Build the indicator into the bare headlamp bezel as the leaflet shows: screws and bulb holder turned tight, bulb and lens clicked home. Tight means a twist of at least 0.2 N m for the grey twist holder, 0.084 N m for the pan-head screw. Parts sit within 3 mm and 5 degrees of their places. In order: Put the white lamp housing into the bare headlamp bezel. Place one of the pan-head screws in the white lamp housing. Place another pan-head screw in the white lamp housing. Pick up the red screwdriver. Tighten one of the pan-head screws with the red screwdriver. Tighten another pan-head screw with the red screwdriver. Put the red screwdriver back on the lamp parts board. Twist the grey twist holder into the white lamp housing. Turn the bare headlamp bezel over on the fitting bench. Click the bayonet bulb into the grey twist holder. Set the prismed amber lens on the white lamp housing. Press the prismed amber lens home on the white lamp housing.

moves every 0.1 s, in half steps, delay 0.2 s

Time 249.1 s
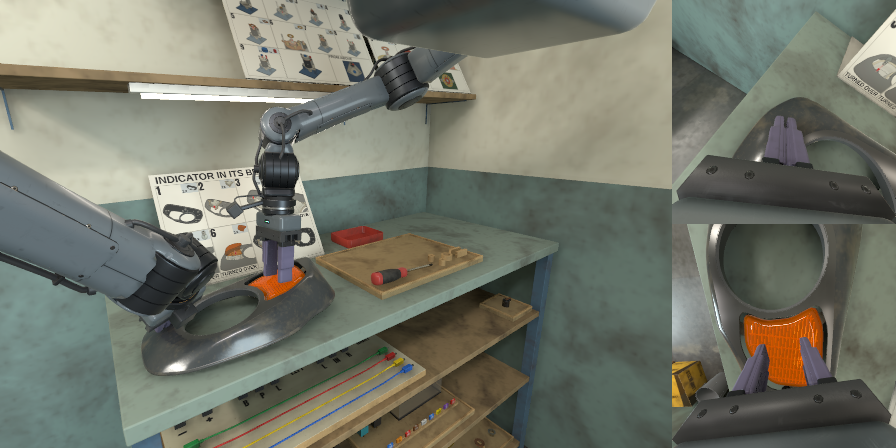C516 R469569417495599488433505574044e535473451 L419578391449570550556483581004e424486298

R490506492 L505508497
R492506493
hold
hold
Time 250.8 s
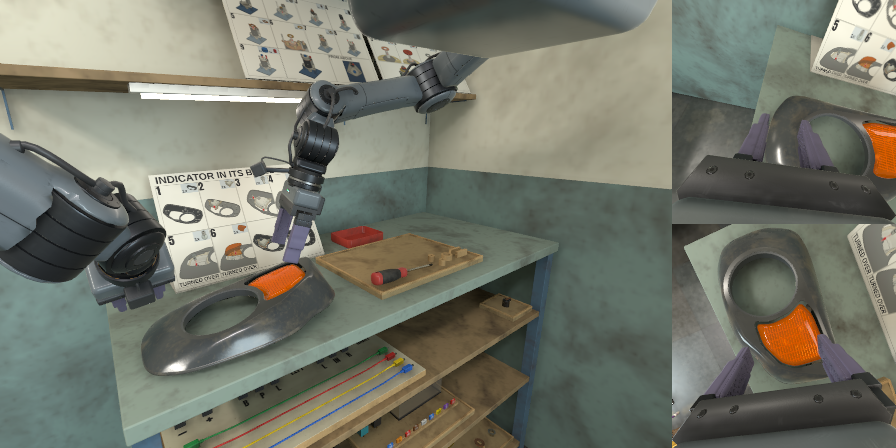C516 R475551413460592497474491596094e559476464 L421555375469566568588493547056e416455281

R535460493498556537500 L503464456500536508500
R533462493499552533500e534492515 L503480475501522504500
R534464495500548531500e470438531 L501488487500514502500
R532466497500546531500
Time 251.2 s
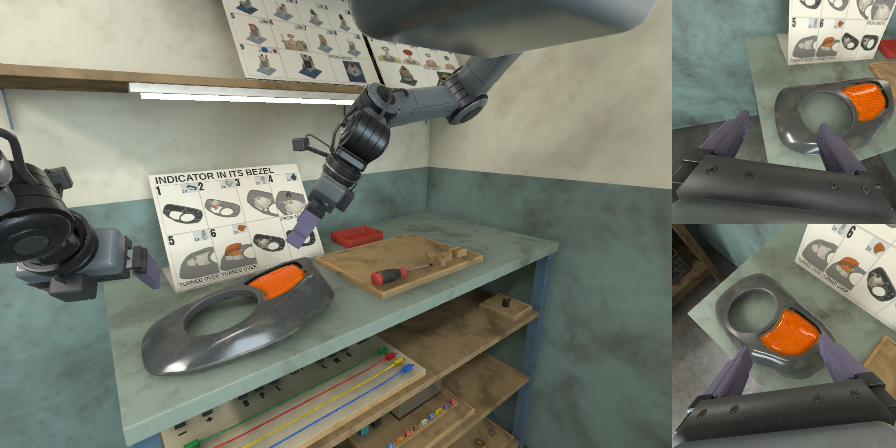C516 R483542412439578517518492598094e573479466 L422547365485565575598499520094e416438276

R531470502499540527500
R523478503500528518500
R514490499500518510500
hold
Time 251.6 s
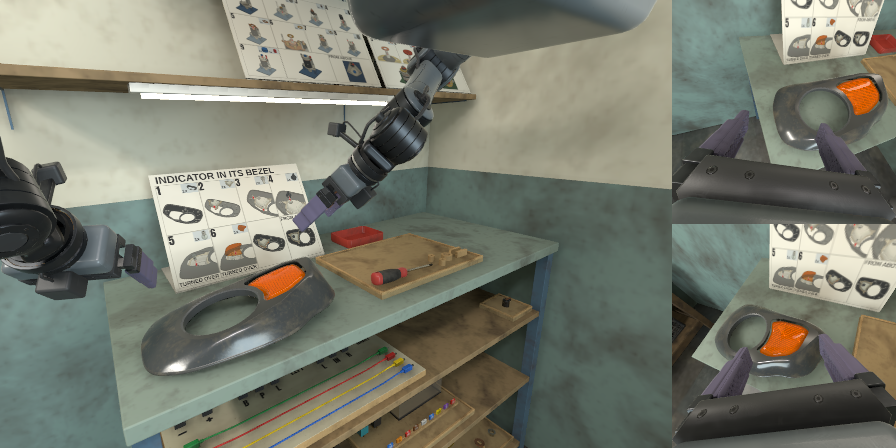C516 R489535412433565535546499589094e553460469 L421546365487565575598500517094e416437276

R500500500
R498500500500500500500
hold
hold
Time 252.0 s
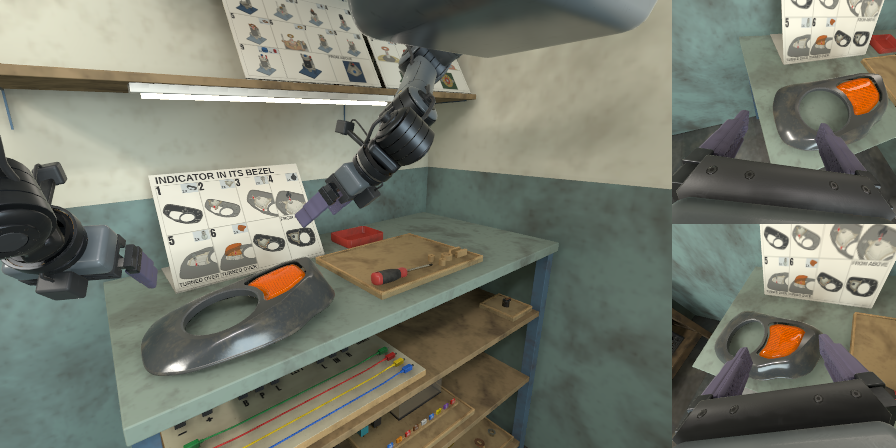C516 R490535412433564538550500587094e552460468 L421546365487565575598500518094e416437276

R500500500
hold
hold
hold
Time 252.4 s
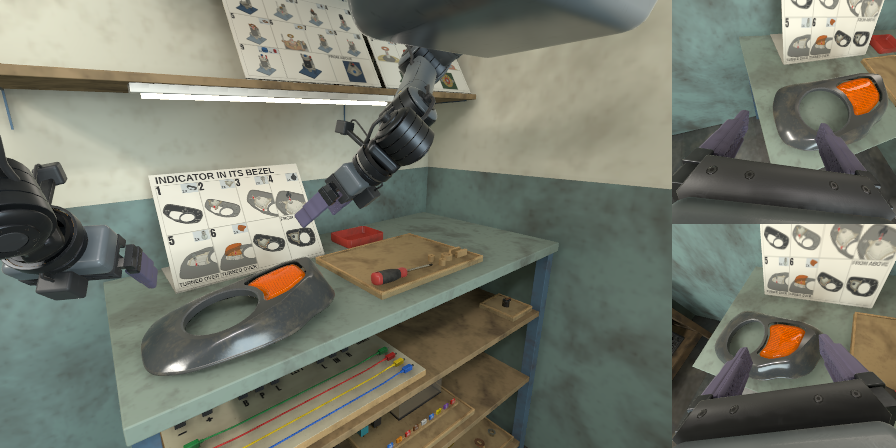C516 R490535411433564538550500587094e552460468 L421546365487565575598500518094e416437276

hold
hold
hold
hold
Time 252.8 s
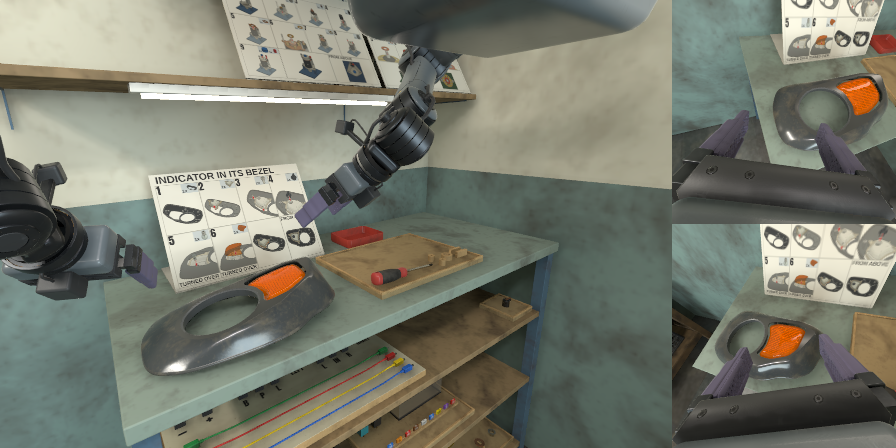C516 R490535411433564538550500587094e552460468 L421546365487565575598500518094e416437276

done
